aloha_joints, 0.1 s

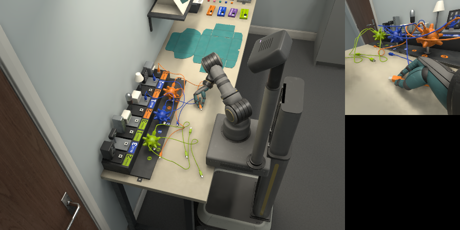R joints 42 57 -27 98 60 93 -103, 287 -190 14, -24 74 -63, 95 32 0, 0, tips 13 30 105, 14 49 106, 5 37 58. Torso joints 573. Base. Camera -7 1073 1491, 22 -60 -77, -96 -27 -7
[0.739, 0.992, -0.464, 1.715, 1.055, 1.618, -1.802, 0.01, 0.013, 0.030, 0.105, 0.014, 0.049, 0.106, 0.005, 0.037, 0.058, 0.573, 0.000, 0.000, 0.000]

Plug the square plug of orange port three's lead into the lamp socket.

[0.725, 0.912, -0.482, 1.750, 1.029, 1.644, -1.769, 0.00, 0.014, 0.041, 0.101, 0.015, 0.036, 0.101, 0.005, 0.037, 0.055, 0.573, 0.000, 0.000, 0.000]
